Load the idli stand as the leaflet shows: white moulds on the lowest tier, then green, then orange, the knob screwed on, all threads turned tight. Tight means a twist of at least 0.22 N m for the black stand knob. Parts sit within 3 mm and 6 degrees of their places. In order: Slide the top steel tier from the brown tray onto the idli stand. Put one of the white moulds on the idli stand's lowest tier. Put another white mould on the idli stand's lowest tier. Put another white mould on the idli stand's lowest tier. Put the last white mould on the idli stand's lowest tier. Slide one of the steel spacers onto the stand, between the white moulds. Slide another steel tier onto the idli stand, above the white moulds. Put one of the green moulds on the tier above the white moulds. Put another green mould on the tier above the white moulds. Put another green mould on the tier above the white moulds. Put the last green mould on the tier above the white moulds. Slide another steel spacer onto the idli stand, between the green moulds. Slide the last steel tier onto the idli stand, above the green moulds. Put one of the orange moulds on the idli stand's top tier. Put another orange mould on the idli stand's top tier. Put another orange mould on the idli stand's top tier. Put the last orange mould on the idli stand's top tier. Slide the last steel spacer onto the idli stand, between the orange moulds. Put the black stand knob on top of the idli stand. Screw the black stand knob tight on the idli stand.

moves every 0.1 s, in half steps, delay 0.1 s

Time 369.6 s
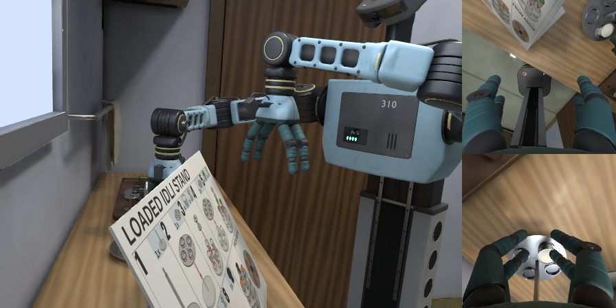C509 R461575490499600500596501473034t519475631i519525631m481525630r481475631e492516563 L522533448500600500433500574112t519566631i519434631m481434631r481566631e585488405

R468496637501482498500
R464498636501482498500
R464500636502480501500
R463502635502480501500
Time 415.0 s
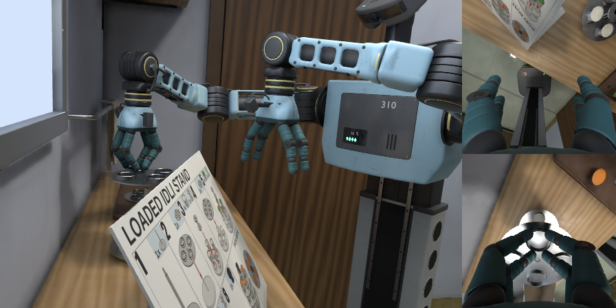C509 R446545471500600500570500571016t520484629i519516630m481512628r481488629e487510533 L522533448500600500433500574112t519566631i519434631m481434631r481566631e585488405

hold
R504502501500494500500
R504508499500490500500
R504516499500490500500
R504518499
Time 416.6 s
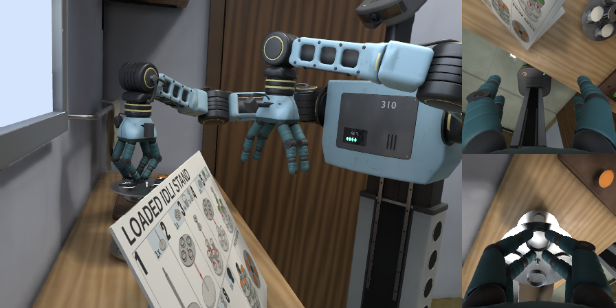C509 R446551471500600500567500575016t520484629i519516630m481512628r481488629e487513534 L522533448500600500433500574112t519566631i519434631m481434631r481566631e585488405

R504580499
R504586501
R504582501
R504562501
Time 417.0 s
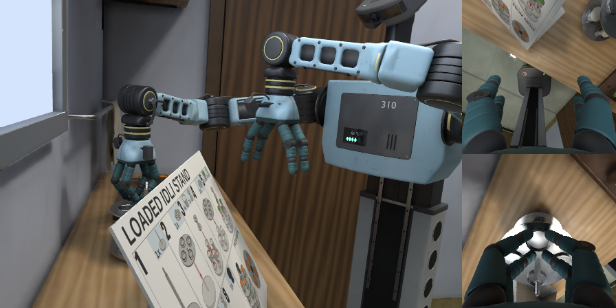C509 R446567471500600500567499575016t520484629i519516630m481512628r481488629e488519535 L522533448500600500433500574112t519566631i519434631m481434631r481566631e585488405

R504538501
hold
R503504499
hold
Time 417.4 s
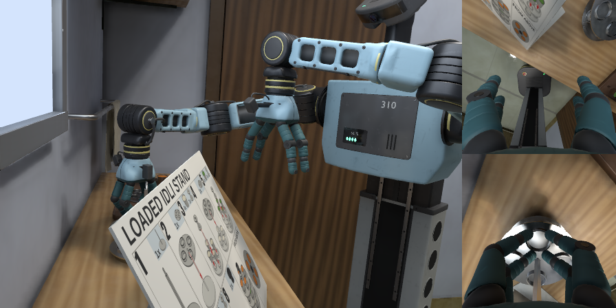C509 R446574471500600500567500575016t520484629i519516630m481512628r481488629e488521536 L522533448500600500433500574112t519566631i519434631m481434631r481566631e585488405

hold
R504498501
hold
hold
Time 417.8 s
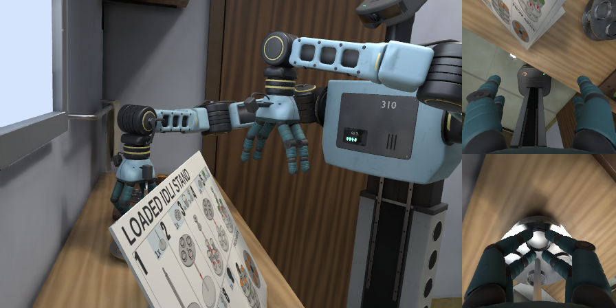C509 R446574471500600500567500575016t520484629i519516630m481512628r481488629e488521536 L522533448500600500433500574112t519566631i519434631m481434631r481566631e585488405

Rr500523487
Rt499511496i500480491m500485493r500516492
Rt499501500i500495498m500500499r500501499
Rt499493502i500506501m500511503r500489502
Rt499491502i500508502m500513503r500487503
Rt499491502i500510502m500512503r500487503
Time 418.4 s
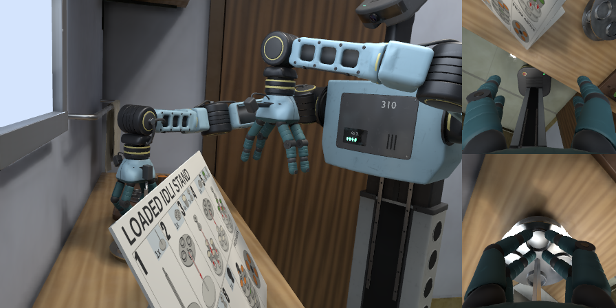C509 R446574471500600500567500575017t520483630i519516630m481513628r481486629e488521536 L522533448500600500433500574112t519566631i519434631m481434631r481566631e585488405

Rt499494501i500506501m500506501r500494501
Rt499499500i500502500r500499500
Rt500501500
Ri500499500
hold
Rt500501500
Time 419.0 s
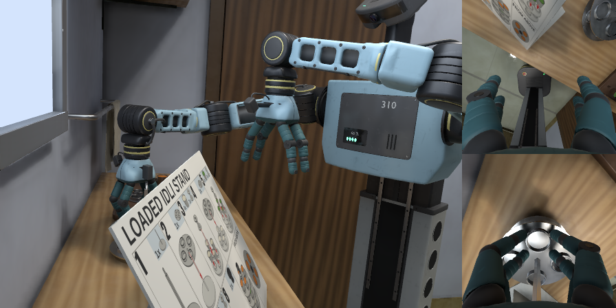C509 R446574471500600500567500575032t519476631i519524631m481524631r481476631e488521536 L522533448500600500433500574112t519566631i519434631m481434631r481566631e585488405

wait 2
R500486506t500499500i500501500r500499500
R496476518499498502500
R481468546501496503500
R467472580503494503500
R459478604503492503500
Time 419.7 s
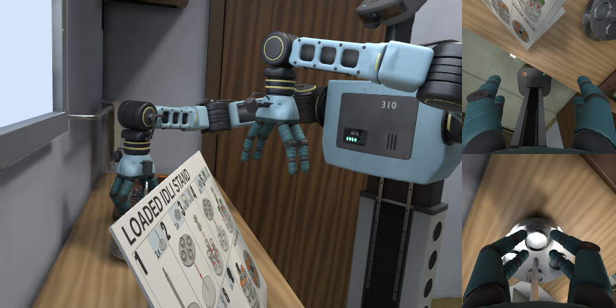C509 R445571474499600500566500575034t519475631i519525631m481524631r481475631e488520538 L522533448500600500433500574112t519566631i519434631m481434631r481566631e585488405

R456486618503492503500
R457492623504490506500
R458496623504490506500
R461498622504490506500
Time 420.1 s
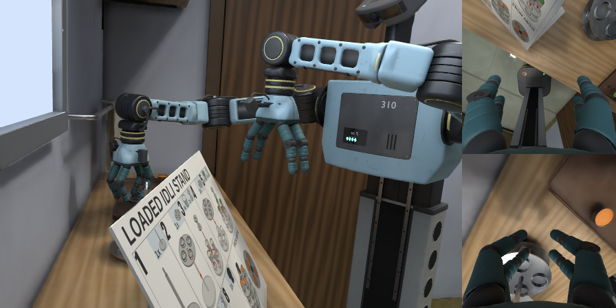C509 R437568494497600502562500579034t519475631i519525631m481524631r481475631e489517551 L522533448500600500433500574112t519566631i519434631m481434631r481566631e585488405

R463500623504488506500
R465502623506488506500
R466504626506488506500
R470506627506488508500
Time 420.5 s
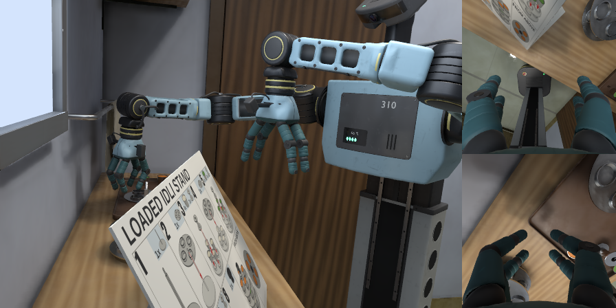C509 R430569515494600504556501583034t519475631i519525631m481524631r481475631e492515563 L522533448500600500433500574112t519566631i519434631m481434631r481566631e585488405

R474508627506486508500
R478510628506486508500
R480510627506486508500
R484510628506486508500
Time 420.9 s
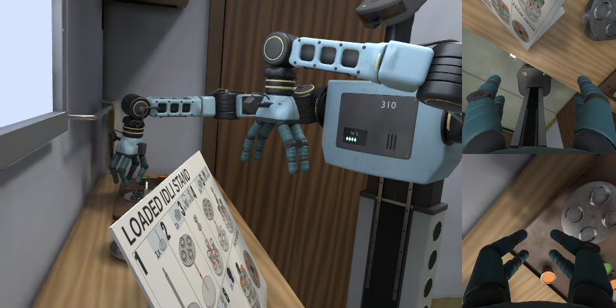C509 R423571541488599506548500588034t519475631i519525631m481524631r481475631e498511575 L522533448500600500433500574112t519566631i519434631m481434631r481566631e585488405

R488510629505484510500
R492510631505484510500
R494510631505482510500
R496510630504482512500
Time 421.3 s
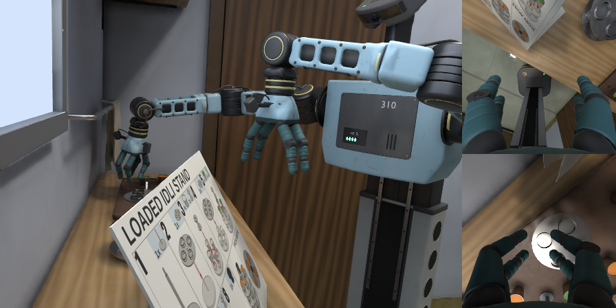C509 R421573563482598507539500592034t519475631i519525631m481524631r481475631e504507583 L522533448500600500433500574112t519566631i519434631m481434631r481566631e585488405

R498510631504482512500
R503510630504482512500
R507510630504482512500
R509510624504482512500
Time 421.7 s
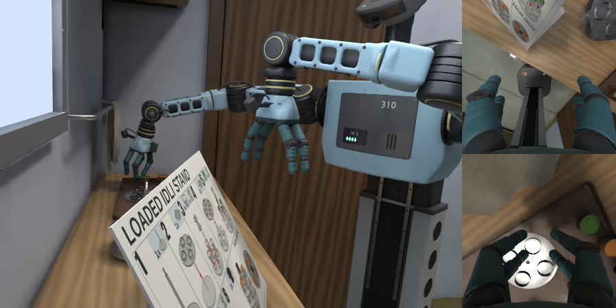C509 R420576586475597507529500596034t519475631i519525631m481524631r481475631e509503588 L522533448500600500433500574112t519566631i519434631m481434631r481566631e585488405

R510510614504482512500
R509512588503484510500
R508512562501488509500
R506508532
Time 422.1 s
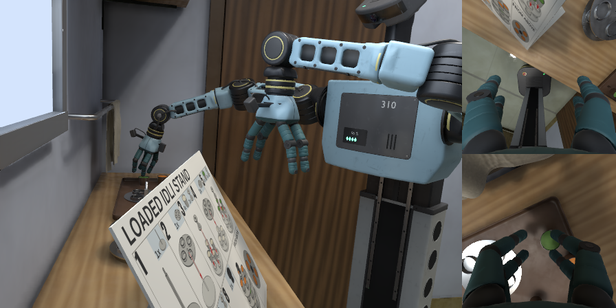C509 R421578605468595506518500598034t519475631i519525631m481525631r481475631e511502590 L522533448500600500433500574112t519566631i519434631m481434631r481566631e585488405

R504502512501498503500
R504500501
hold
hold
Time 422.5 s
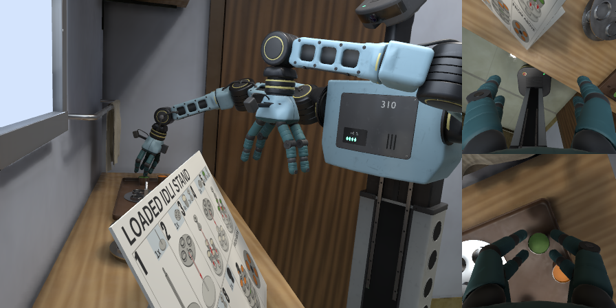C509 R421579608467594505516500599034t519475631i519525631m481525631r481475631e511502590 L522533448500600500433500574112t519566631i519434631m481434631r481566631e585488405

hold
R503514497499500496500
R503530497498500489500t500506500i500495500m500495500r500505500
R503538499497500484500
R503534499498500487500t500506500i500495500m500495500r500505500
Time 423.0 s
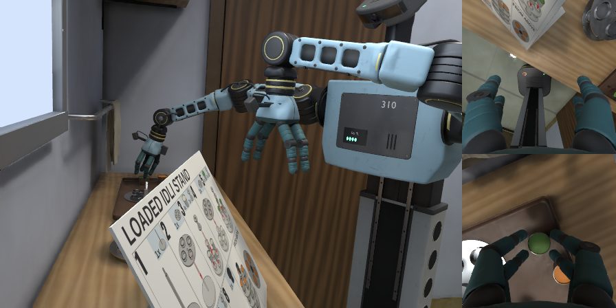C509 R421582608471596504516500599029t519478631i519523631m481523631r481477631e507506587 L522533448500600500433500574112t519566631i519434631m481434631r481566631e585488405

R503522499499500491500t500505500i500495500m500501500r500505500
Rt500502500i500498500m500499500r500501500
Rt500505498i500493498m500492498r500506498
Rt500507497i500488496m500486496r500511496
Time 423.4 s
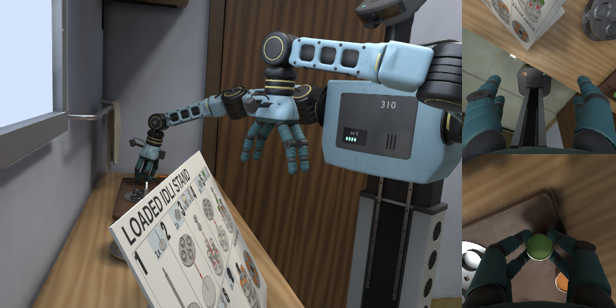C509 R421586608476597503516501599021t519482632i519520631m481521631r481481631e505510584 L522533448500600500433500574112t519566631i519434631m481434631r481566631e585488405

Ri500489496
hold
Ri500492497
R504494499
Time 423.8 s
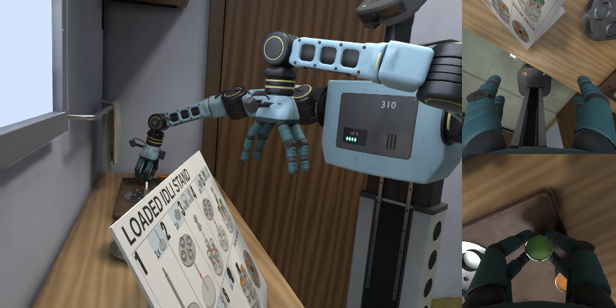C509 R421587608476597504516500599017t519484630i519517630m481518631r481482630e505510584 L522533448500600500433500574112t519566631i519434631m481434631r481566631e585488405

R504482499502500507500
R505466493502500511500
R501462468
R496464435499500502500
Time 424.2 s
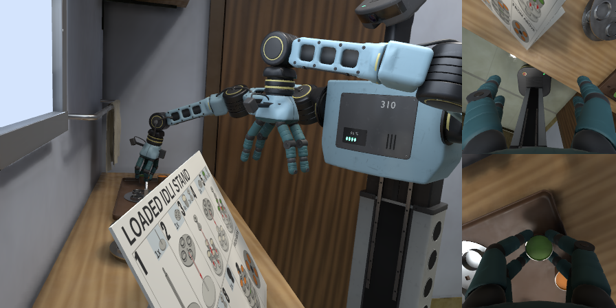C509 R421583607472596505517500599017t519484630i519517630m481518631r481482630e508505588 L522533448500600500433500574112t519566631i519434631m481434631r481566631e585488405

R493472400
R496478380499500497500
R504482370499502497500
R513482367
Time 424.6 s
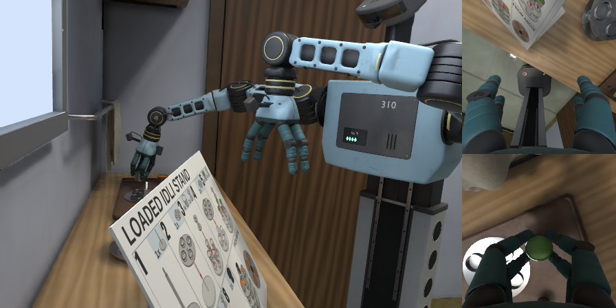C509 R420579593473596505517500599017t519484630i519517630m481518631r481482630e509503588 L522533448500600500433500574112t519566631i519434631m481434631r481566631e585488405

R522482366t500506498i500490496m500488495r500511496
R530482366t500507497i500489495m500486494r500513495
R538484369499500497500t500508497i500487495m500485494r500515494
R542484370
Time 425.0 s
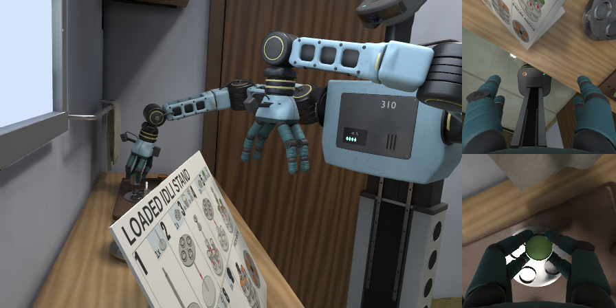C509 R423576569473596505517500598016t519484630i519516630m481517630r481482630e508503588 L522533448500600500433500574112t519566631i519434631m481434631r481566631e585488405

R547484372i500488496
R551482374
R556482378
R560482379
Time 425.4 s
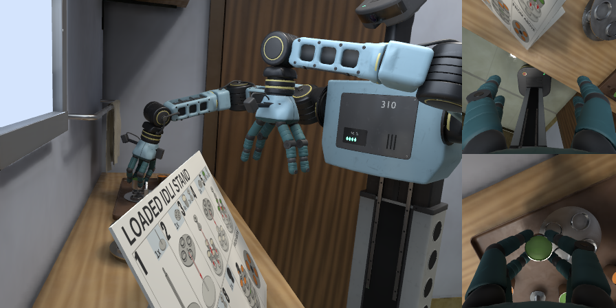C509 R431573544474596505518500598016t519484630i519516630m481517630r481482630e506505586 L522533448500600500433500574112t519566631i519434631m481434631r481566631e585488405

R566484381499498497500
R567484382
R569484382e465524460
R571484383
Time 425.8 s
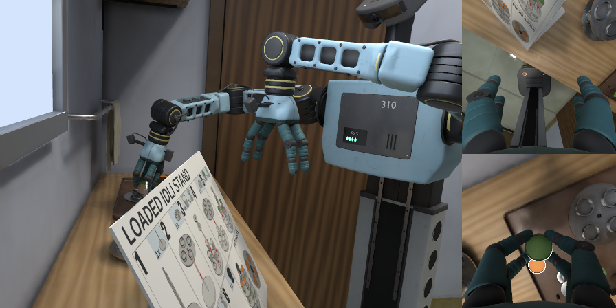C509 R442571523474597505517500599015t519484630i519516630m481517630r481482630e502509580 L522533448500600500433500574112t519566631i519434631m481434631r481566631e585488405

R571482383
R572484386501500498500t499504499i501493498m501490497r501509497
R571484385i501493498r501509497
R567484382i501493498r501510497
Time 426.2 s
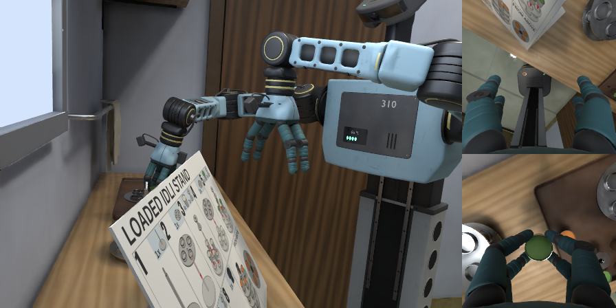C509 R454568503475597505517500599016t519484630i519516630m481518630r481482630e495514570 L522533448500600500433500574112t519566631i519434631m481434631r481566631e585488405

R562486380i501493498m501490496r501510497e463530400
R557486376e468524393
R545488374498500499500e474520382
R531492371
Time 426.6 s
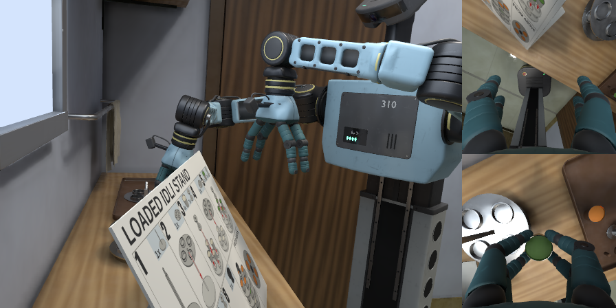C509 R464566481475597505517499598016t519484630i519516630m481518630r481482630e489519551 L522533448500600500433500574112t519566631i519434631m481434631r481566631e585488405

R508500376i501492497m501489496r501511496
R488506385t499506498i501490497m501487495r501512496
R478514414498500499500t499507498i501489496m501485495r501514495
R479518446t499508497i501488495m501485494r501515494
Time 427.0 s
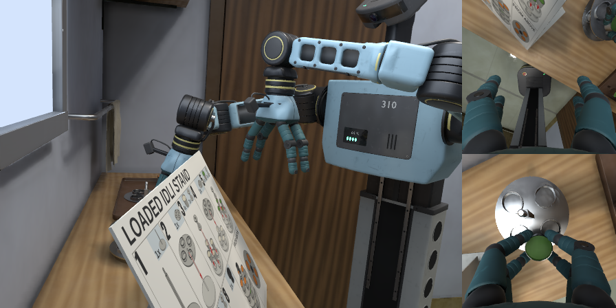C509 R466566462476597505518499598016t519484630i519516630m481518630r481482630e488521535 L522533448500600500433500574112t519566631i519434631m481434631r481566631e585488405

R486514474i501489496m501485494r501515494
Ri501489496m501485494r501515494
Ri501489496m501485494r501514495
Rt500504499i501494498m501490496r501509497
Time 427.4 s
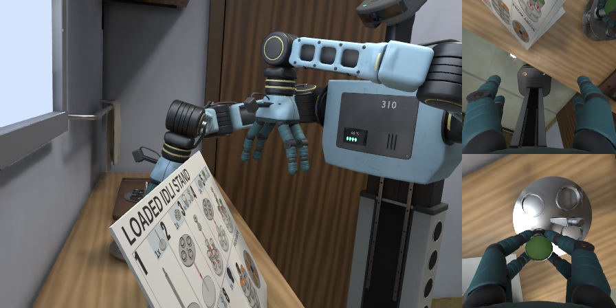C509 R463569455477597504518500598015t519484630i519516630m481517630r481482630e489522527 L522533448500600500433500574112t519566631i519434631m481434631r481566631e585488405

Ri501494498m501490496r501509497
Ri501494498m501490496r501510497
R502498501i501494498r501510497
hold
hold
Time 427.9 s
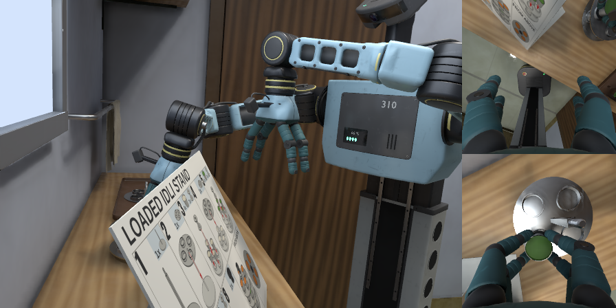C509 R462569455476597504518500598016t519484630i519516630m481517630r481482630e489522528 L522533448500600500433500574112t519566631i519434631m481434631r481566631e585488405

R499504502498500493500
R497510501498498487500
R499516502
R499518502t499503499i501495499m501492498r501508498
R504514501t500501499i500498499m500497499r500503499
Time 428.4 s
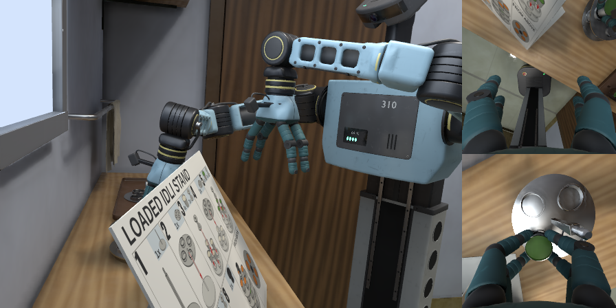C509 R462570455482598503517500599016t519484630i519516630m481517630r481482630e489522528 L522533448500600500433500574112t519566631i519434631m481434631r481566631e585488405

Rt500499500i500501500m500501500r500499500
Rt500497500i500503500m500503500r500497500
R502498501t500495500i500505500m500505500r500495500
Rt500493500i500507500m500507500r500493500
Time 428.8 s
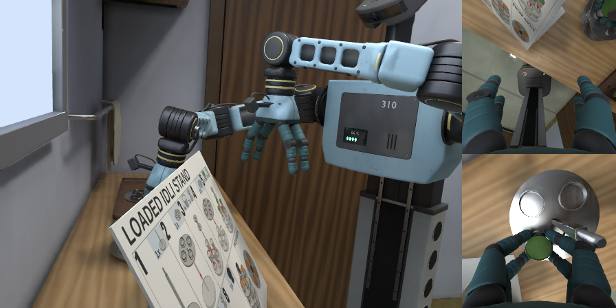C509 R462572455482598503517500599020t519482630i519518630m481519631r481480631e489523528 L522533448500600500433500574112t519566631i519434631m481434631r481566631e585488405

Rm500505500r500496500
Rm500502500
hold
hold
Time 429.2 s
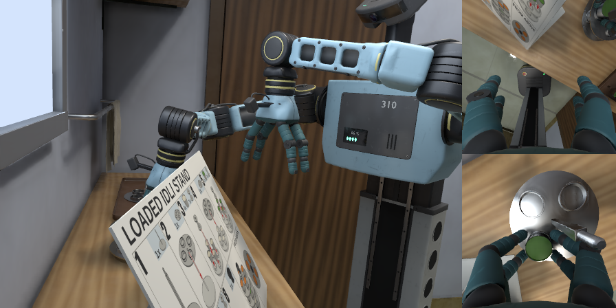C509 R462572455482598503517500599034t519475631i519525630m481525631r481475631e489523528 L522533448500600500433500574112t519566631i519434631m481434631r481566631e585488405

R504476499
R505454504
R512446521499494497500
R519456547500488494500
R530474583500480489500
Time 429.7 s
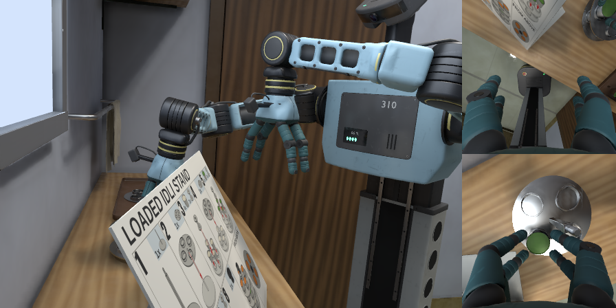C509 R462567456482598503516500599034t519475631i519525630m481525631r481475631e489521529 L522533448500600500433500574112t519566631i519434631m481434631r481566631e585488405

R537486611500474487500
R539496630500472487500
R537502636500472487500
R534510637502476488500
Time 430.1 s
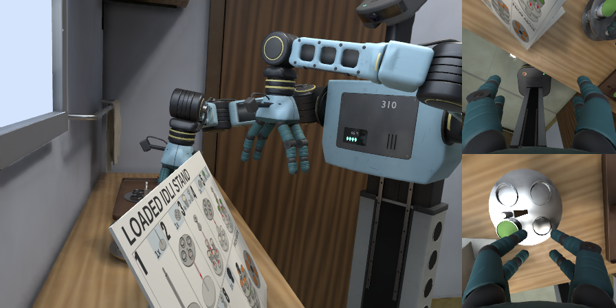C509 R468563473488599499502501600034t519475631i519525630m481525631r481475631e489519547 L522533448500600500433500574112t519566631i519434631m481434631r481566631e585488405

R532514637502478488500
R530516638504480489500
R530518638503482491500
R532522639503484491500
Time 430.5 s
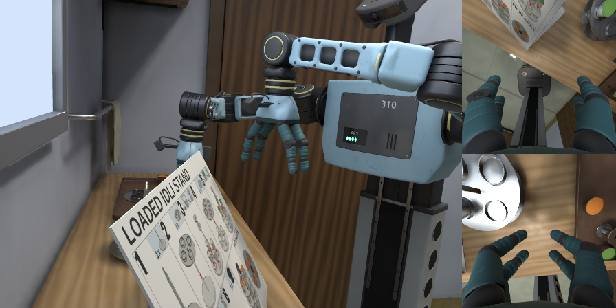C509 R474566499494600499487500599034t519475631i519525630m481525631r481475631e499511577 L522533448500600500433500574112t519566631i519434631m481434631r481566631e585488405

R532524637503488492500
R535526635502490494500
R537528634502492494500
R539530629501494496500e594432552
